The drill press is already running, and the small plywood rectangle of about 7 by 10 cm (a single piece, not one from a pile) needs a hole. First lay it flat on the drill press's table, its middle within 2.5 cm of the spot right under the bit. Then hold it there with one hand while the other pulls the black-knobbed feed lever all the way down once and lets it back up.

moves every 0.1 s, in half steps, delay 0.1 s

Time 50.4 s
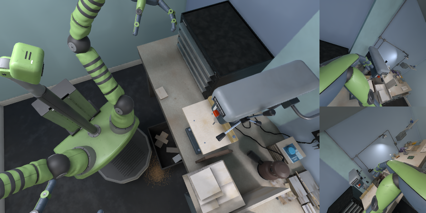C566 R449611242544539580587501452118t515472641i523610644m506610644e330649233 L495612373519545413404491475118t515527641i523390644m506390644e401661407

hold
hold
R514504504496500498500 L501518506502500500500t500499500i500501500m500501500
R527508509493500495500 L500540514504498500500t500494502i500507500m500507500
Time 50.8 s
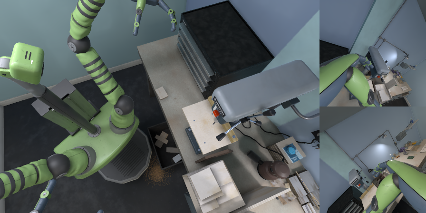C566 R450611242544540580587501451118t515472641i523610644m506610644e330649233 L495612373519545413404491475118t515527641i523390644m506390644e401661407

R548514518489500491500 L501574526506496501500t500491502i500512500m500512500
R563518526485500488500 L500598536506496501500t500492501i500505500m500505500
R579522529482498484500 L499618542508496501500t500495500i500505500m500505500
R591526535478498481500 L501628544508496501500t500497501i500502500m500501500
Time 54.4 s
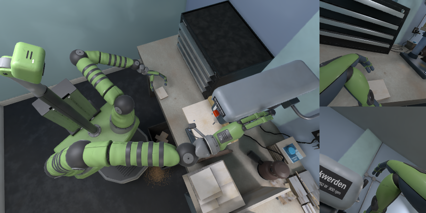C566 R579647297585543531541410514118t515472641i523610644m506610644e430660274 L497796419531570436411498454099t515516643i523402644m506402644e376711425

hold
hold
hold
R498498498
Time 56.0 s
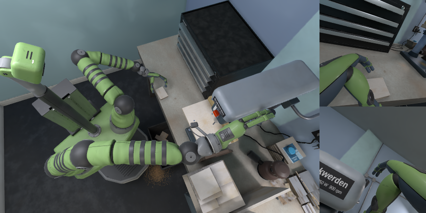C566 R580647297585542531540409514118t515472641i523610644m506610644e430661274 L498797418531571437411498454099t515516643i523402644m506402644e377711425

hold
hold
hold
hold
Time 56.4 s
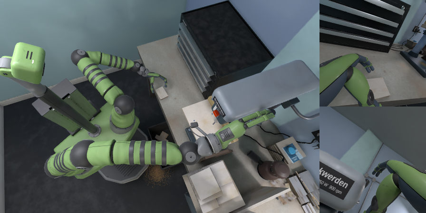C566 R580647297585542531540409514118t515472641i523610644m506610644e430661274 L498797418531571437411498454099t515516643i523402644m506402644e377711425

hold
hold
hold
hold
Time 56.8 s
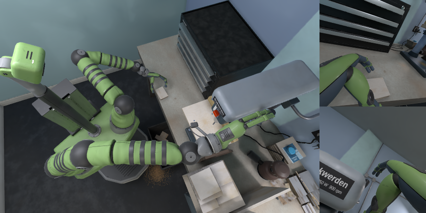C566 R580647297585542531540409514118t515472641i523610644m506610644e430661274 L498797418531571437411498454099t515516643i523402644m506402644e377711425

hold
hold
hold
hold
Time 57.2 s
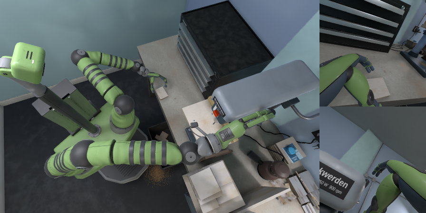C566 R580647297585542531540409514118t515472641i523610644m506610644e430661274 L498797418531571437411498454099t515516643i523402644m506402644e377711425

hold
hold
L500500498
L505512491
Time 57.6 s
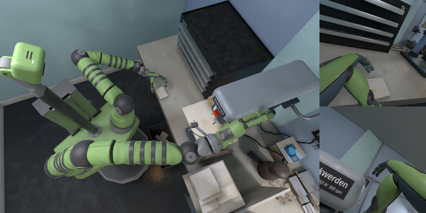C566 R580647297585542531540409514118t515472641i523610644m506610644e430661274 L498797418531571437411498454099t515516643i523402644m506402644e377711425

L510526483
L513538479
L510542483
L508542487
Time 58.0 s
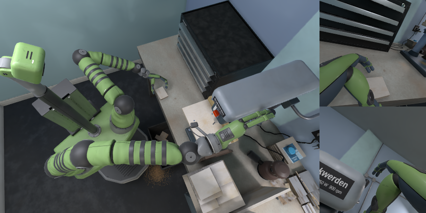C566 R580647297585542531540409514118t515472641i523610644m506610644e430661274 L499801416531571436411498454099t515516643i523402644m506402644e379714428

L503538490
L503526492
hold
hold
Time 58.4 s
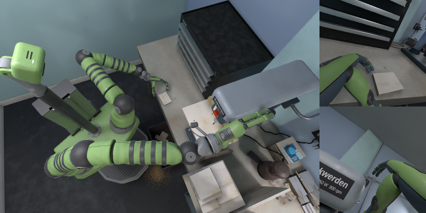C566 R580647297585542531540409514118t515472641i523610644m506610644e430661274 L500807414531571436411498454099t515516643i523402644m506402644e380718430

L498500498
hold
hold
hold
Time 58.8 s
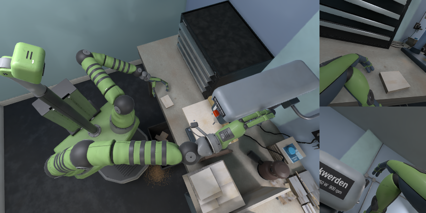C566 R580647297585542531540409514118t515472641i523610644m506610644e430661274 L500807414531571437411498454099t515516643i523402644m506402644e380718430

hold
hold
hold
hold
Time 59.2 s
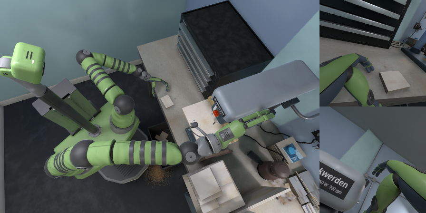C566 R580647297585542531540409514118t515472641i523610644m506610644e430661274 L500807414531571437411498454099t515516643i523402644m506402644e380718430

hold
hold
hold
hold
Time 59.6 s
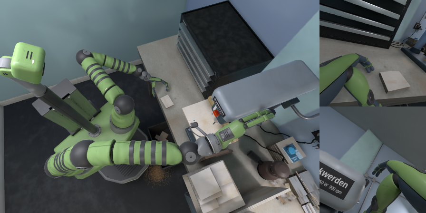C566 R580647297585542531540409514118t515472641i523610644m506610644e430661274 L500807414531571437411498454099t515516643i523402644m506402644e380718430

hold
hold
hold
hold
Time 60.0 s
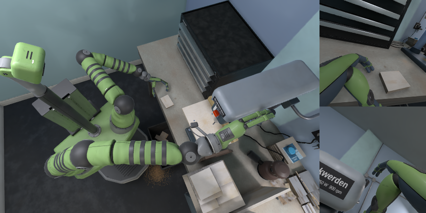C566 R580647297585542531540409514118t515472641i523610644m506610644e430661274 L500807414531571437411498454099t515516643i523402644m506402644e380718430

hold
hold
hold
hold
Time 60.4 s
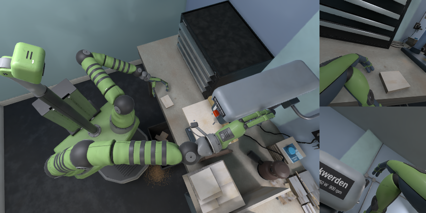C566 R580647297585542531540409514118t515472641i523610644m506610644e430661274 L500807414531571437411498454099t515516643i523402644m506402644e380718430

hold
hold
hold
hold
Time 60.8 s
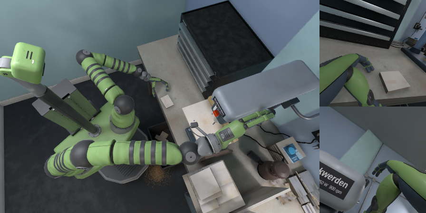C566 R580647297585542531540409514118t515472641i523610644m506610644e430661274 L500807414531571437411498454099t515516643i523402644m506402644e380718430

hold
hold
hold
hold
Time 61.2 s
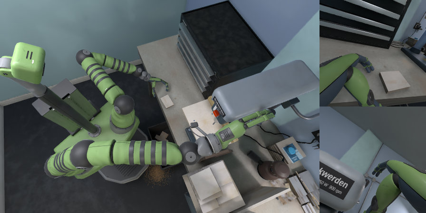C566 R580647297585542531540409514118t515472641i523610644m506610644e430661274 L500807414531571437411498454099t515516643i523402644m506402644e380718430

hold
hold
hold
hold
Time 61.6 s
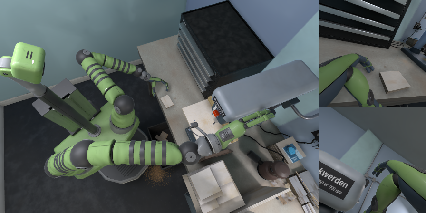C566 R580647297585542531540409514118t515472641i523610644m506610644e430661274 L500807414531571437411498454099t515516643i523402644m506402644e380718430

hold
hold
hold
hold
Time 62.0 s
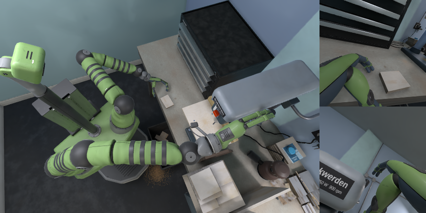C566 R580647297585542531540409514118t515472641i523610644m506610644e430661274 L500807414531571437411498454099t515516643i523402644m506402644e380718430

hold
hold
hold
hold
